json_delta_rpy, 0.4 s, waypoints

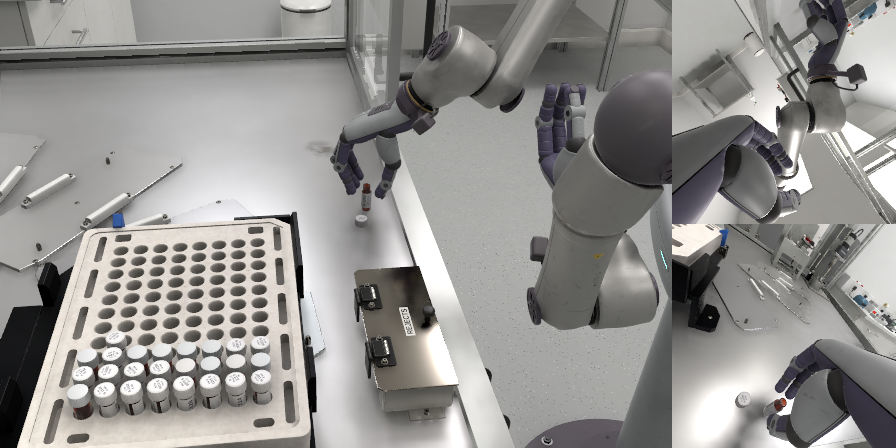R 591 99 42, 1 0 -100, 99 -13 1, 28, tips 16 29 137, 24 73 138, 5 74 138, -14 75 134. L 332 162 251, 17 -29 94, -32 89 33, 27, tips 16 -30 136, 24 -74 138, 6 -74 138, -14 -75 134. Camera 402 1014 617, 21 -80 -57, -97 -25 0

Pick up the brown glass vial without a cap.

{"right": {"position": {"x": 0.2, "y": 0.0, "z": -4.3}, "rotation": {"roll": 0.1, "pitch": -0.1, "yaw": 0.0}, "grip": 0.22, "thumb": {"thumb_x": 0.0, "thumb_y": 5.0, "thumb_z": 0.0}, "index": {"index_x": 0.0, "index_y": -5.0, "index_z": 0.0}, "middle": {"middle_x": 0.0, "middle_y": -5.0, "middle_z": 0.0}, "ring": {"ring_x": 1.0, "ring_y": -6.0, "ring_z": 0.0}}, "left": {"thumb": {"thumb_x": 0.1, "thumb_y": 0.4, "thumb_z": 0.1}, "index": {"index_x": -0.4, "index_y": -0.2, "index_z": 0.0}, "middle": {"middle_x": 0.0, "middle_y": -0.4, "middle_z": 0.0}, "ring": {"ring_x": -0.5, "ring_y": -0.4, "ring_z": 0.1}}}
